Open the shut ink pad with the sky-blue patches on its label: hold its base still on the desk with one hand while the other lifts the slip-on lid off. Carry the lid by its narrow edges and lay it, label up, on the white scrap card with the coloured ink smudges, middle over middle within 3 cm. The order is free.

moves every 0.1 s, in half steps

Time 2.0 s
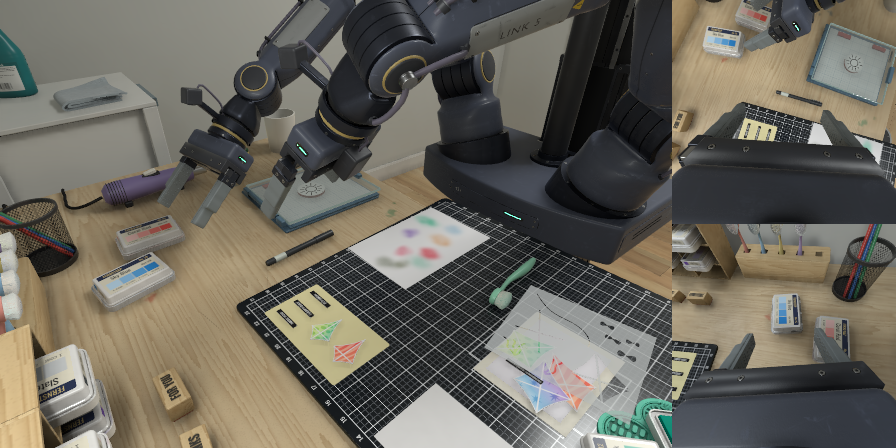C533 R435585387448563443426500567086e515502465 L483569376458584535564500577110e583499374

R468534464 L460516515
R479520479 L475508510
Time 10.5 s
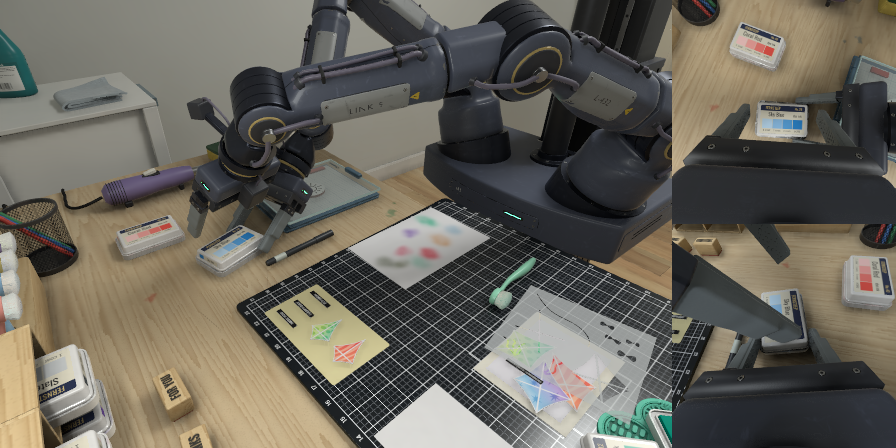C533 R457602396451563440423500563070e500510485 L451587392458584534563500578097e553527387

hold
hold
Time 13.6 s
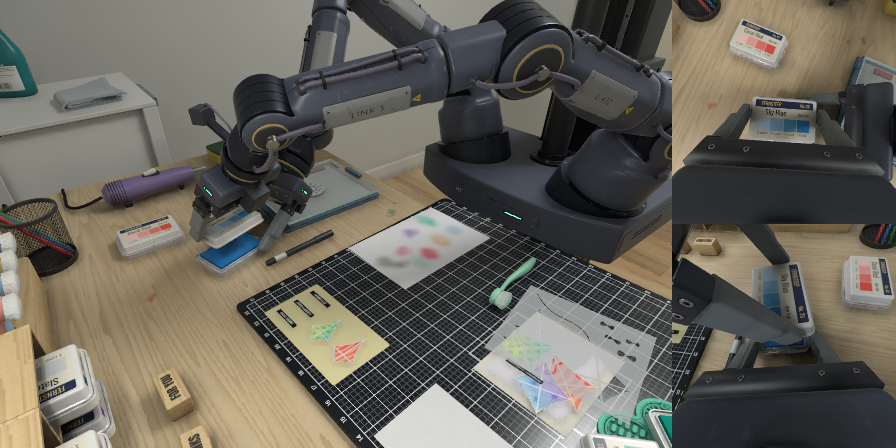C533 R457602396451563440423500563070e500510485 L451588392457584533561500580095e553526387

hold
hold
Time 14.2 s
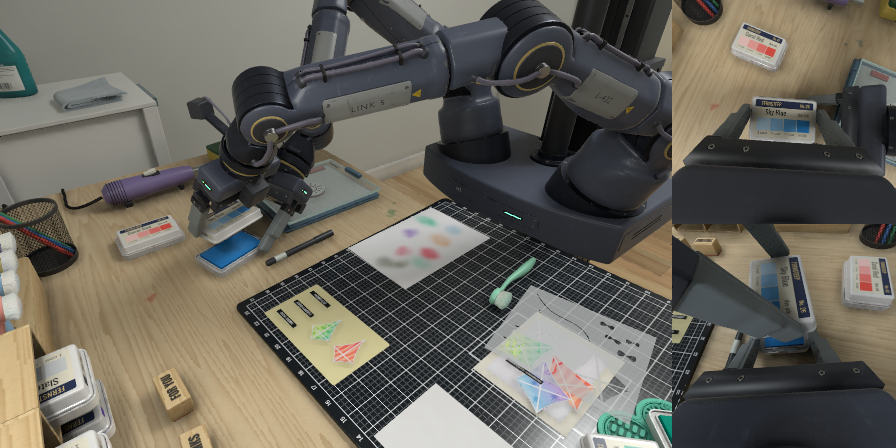C533 R457602396451563440423500563070e500510485 L451587392457584533561500580095e553526387

hold
hold
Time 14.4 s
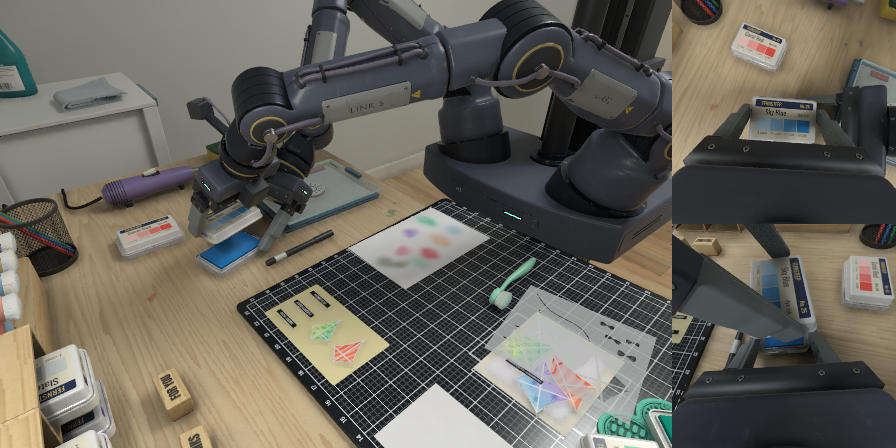C533 R457602396451563440423500563070e500510485 L451587392457584533561500579095e553526387

L506490478500496500500
R499500499 L510480455500492500500
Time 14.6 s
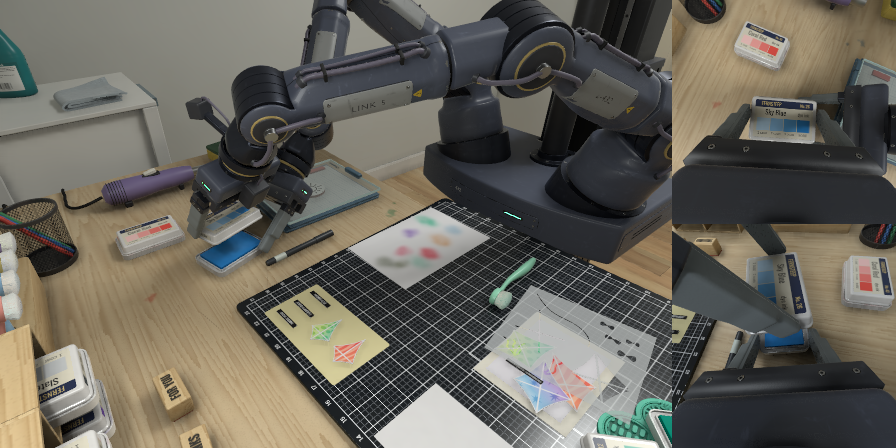C533 R457602396451563440423500563070e500510485 L451586389456584533559500581095e553526386

R484498488 L524472433500488500500
R463496478500502500500 L540470425499484501500
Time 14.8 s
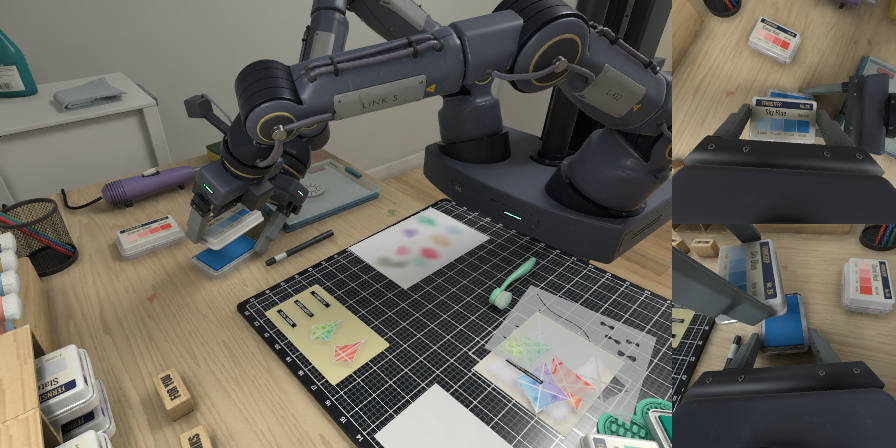C533 R455602394451563440423500563070e500510484 L454583382455584530555500583095e555524384

R446496468500504500500 L564472428499482501500
R433494461500506500500 L586478440500480500500
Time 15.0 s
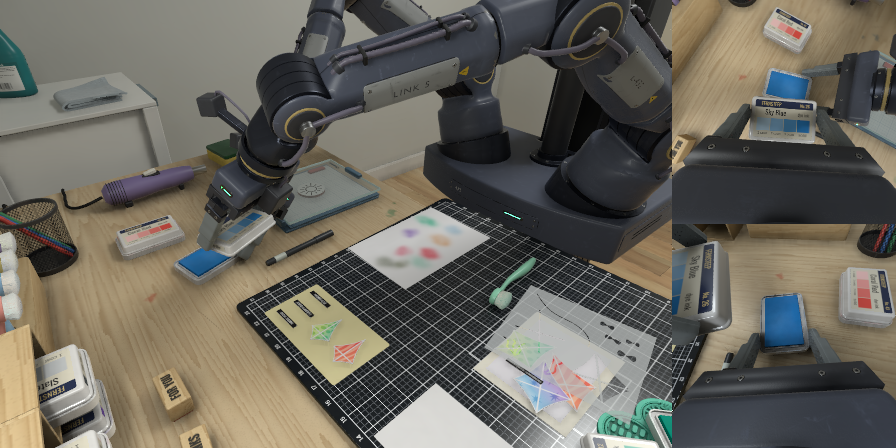C533 R448602390450563441424500565070e501511480 L461580374452584527549501587095e562516380

R424496453500506500500 L601486456501480499500e586420470
R418496451499506501500 L610494472501478499500
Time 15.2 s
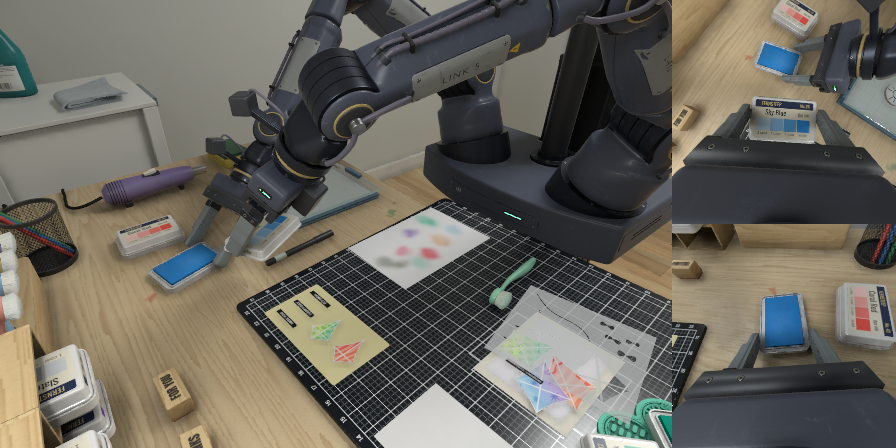C533 R440602385449563442425501566070e502512471 L472579370450583523542500591095e571507377

R424498453499506501500 L613502491500480500500
R434498463 L612508503499480499500
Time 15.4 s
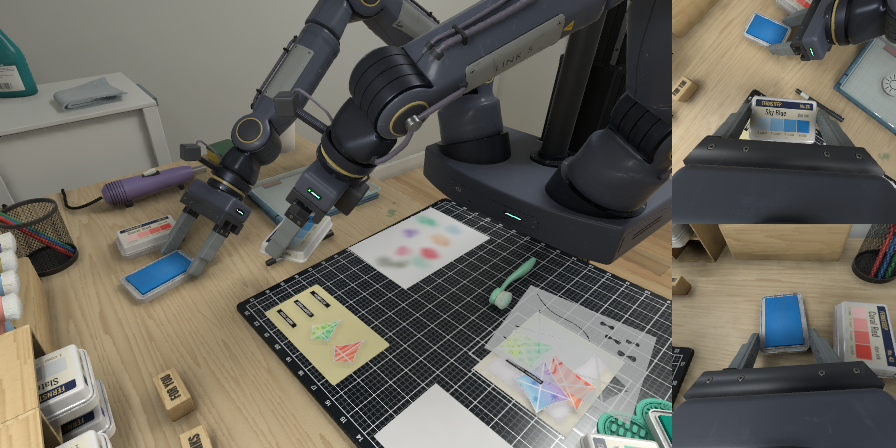C533 R432602381448563443426501568070e505515461 L484580370448583519535500594095e581499376

R452498470 L611512513500480497500
R465500479500502503513 L609516522501480499500
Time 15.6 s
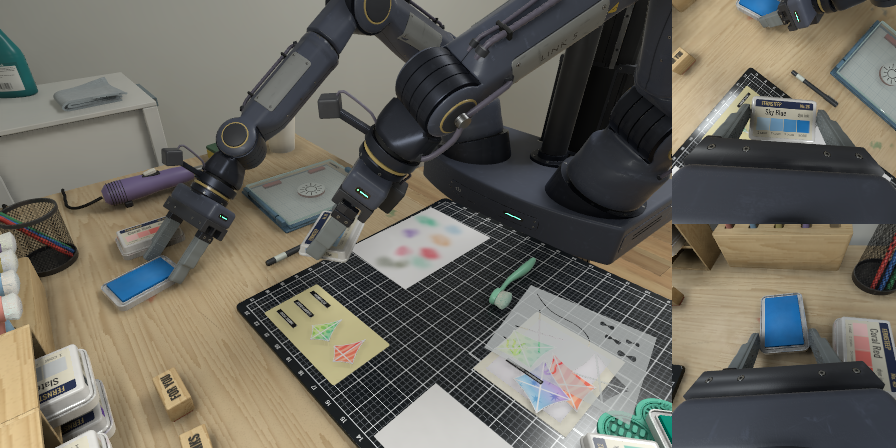C533 R427602378448563443426500568070e508519453 L495581371447583515528500596095e590492378

R482500490 L605518532501480499500
R494500498500502500500 L603522541501480499500
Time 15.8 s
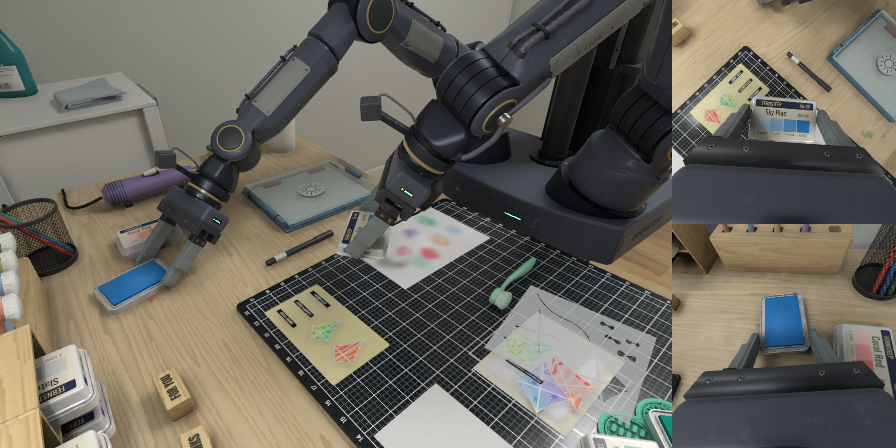C533 R425602376447563443427500568070e509522450 L504583374446583512522500598095e598488380

L594524551499482499500
L588528560499482499500
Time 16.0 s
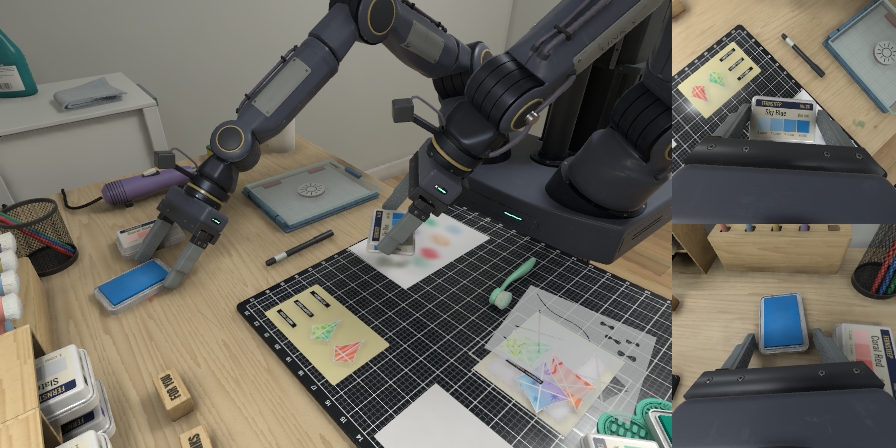C533 R425602377447563443427500569083e509522449 L516586380445583507514500599095e604484383

L573528565500482500500
L555526565501482499500
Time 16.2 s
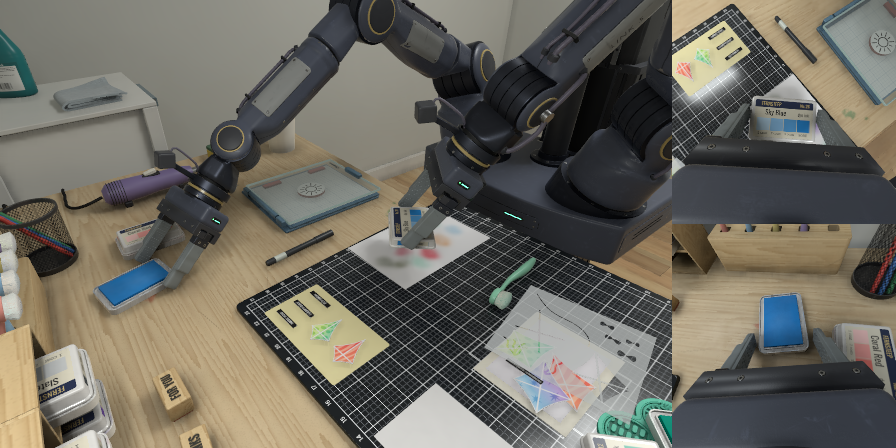C533 R425602377447563443427500569083e509522449 L523589387445583504507500600095e607482388

R501498501 L537522557501486499500
R503494503 L522516544499492499500
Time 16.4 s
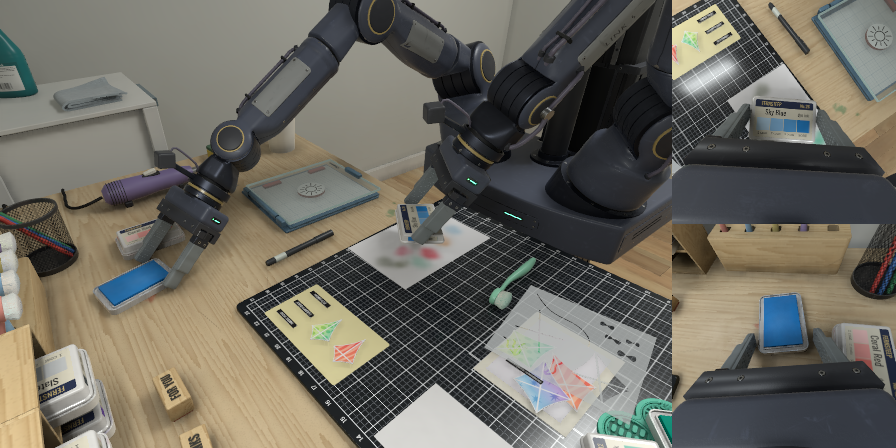C533 R425602377447563443427500569083e509522449 L526591393445583501502500600095e607480393

R510478509 L511510526500496500500
R517458520 L503502511500498500500
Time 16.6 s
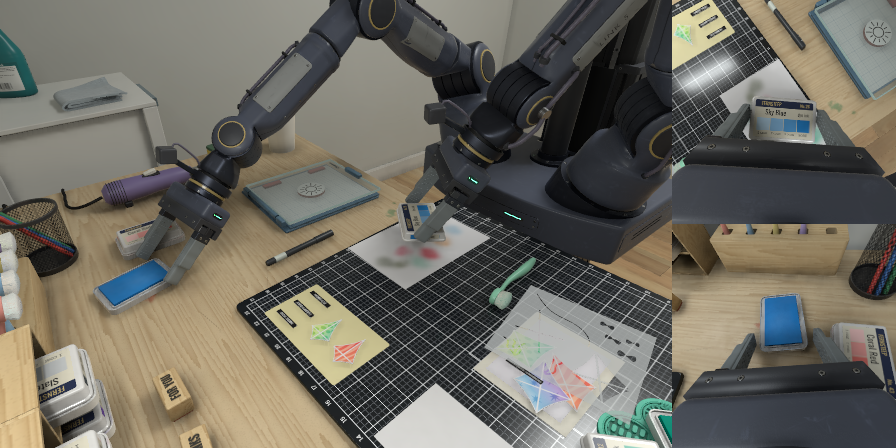C533 R426601377447563443427500569083e510520450 L527592395445583501501500600095e605480396

R525440533
R528434544
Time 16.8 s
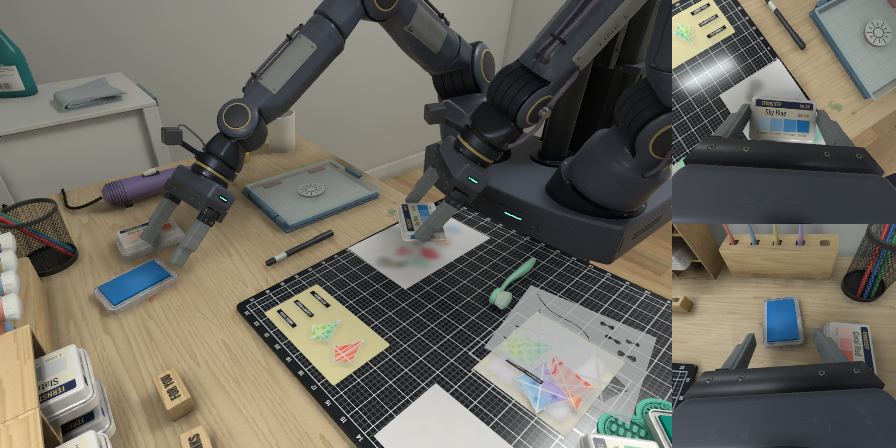C533 R429593382447563443427500569083e512514453 L527592395445584500501500600095e605479396

R529430555
R529436561
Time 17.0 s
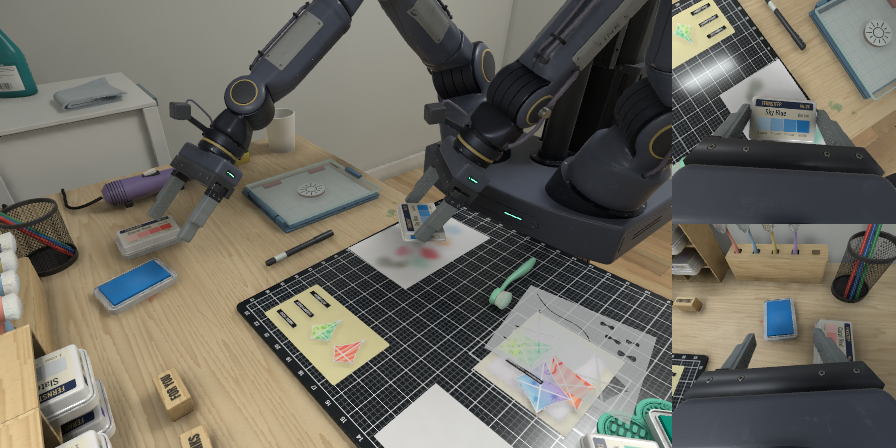C533 R432586387446563443427500569083e514507458 L527592395445584500501500600095e605479396

R522448560
R514464553
